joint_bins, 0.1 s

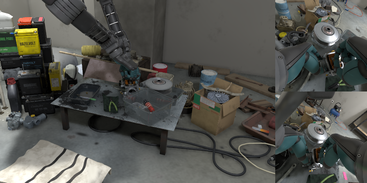R joints 44 0 -102 56 13 -68 113, 477 28 95, 0 0 -100, 93 -37 0, 0, tips 18 40 106, 19 54 108, 7 43 72, -10 40 63. L joints 57 16 -134 52 50 8 120, 478 66 59, -28 -70 -66, -89 -8 45, 17, tips 15 -24 124, 15 -67 125, 7 -45 63, -10 -43 56. Torso joints 9. Base. Camera 459 -1126 639, 4 89 -46, 100 -4 2

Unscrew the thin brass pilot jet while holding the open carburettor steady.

128 128 128 128 128 128 128 0 128 128 127 128 128 128 128 128 127 128 128 128 128 128 128 128 128 128 128 6 128 128 128 128 128 128 128 128 128 128 128 128 128 128 128 128
